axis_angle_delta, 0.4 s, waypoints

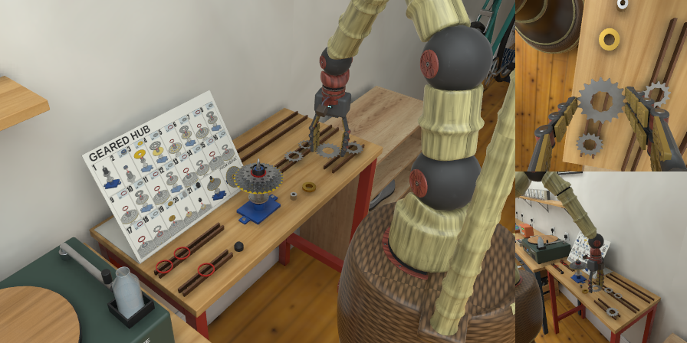R 357 -370 98, -1 -1 -100, 100 -4 -1, 74. Base. Camera 55 821 919, 33 -73 -60, -91 -41 -1

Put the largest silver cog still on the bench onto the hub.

position: 5.9 11.5 7.0; rotation: 0.27 0.62 -0.73 2.6; gripper: 6.3
base: 0.0 0.0 0.0
